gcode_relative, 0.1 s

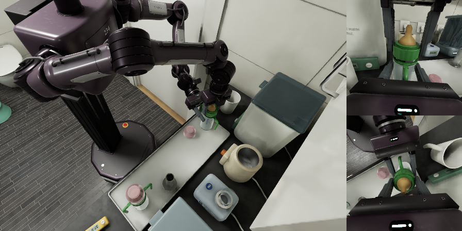R 565 36 142, 0 -1 -100, 75 66 -1, 57. L 564 37 88, 74 -65 -17, -66 -75 0, 57. Base. Camera 539 -462 775, -16 54 -83, 95 31 2

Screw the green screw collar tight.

T1 G91 G1 X0.0 Y0.0 Z0.0 A0.2 B-0.1 C-11.2 S49.6
T2 G91 G1 X0.0 Y0.0 Z0.0 A0.0 B0.0 C0.0 S50.1
